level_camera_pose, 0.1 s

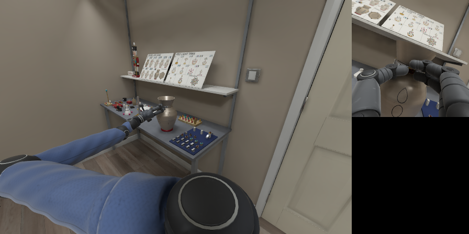R -112 319 974, 65 -23 72, 65 -31 -69, 6, tips 0 -16 159, 15 7 159, -15 17 160. Base. Head -72 22. Camera 1284, 0 38 92, 100 0 0
R472580494565477572565469431006t500500500i500500500m500500500 B500500500 E500500

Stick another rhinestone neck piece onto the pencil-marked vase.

R472580494565477572565469431017t500493500i500509501m500506500
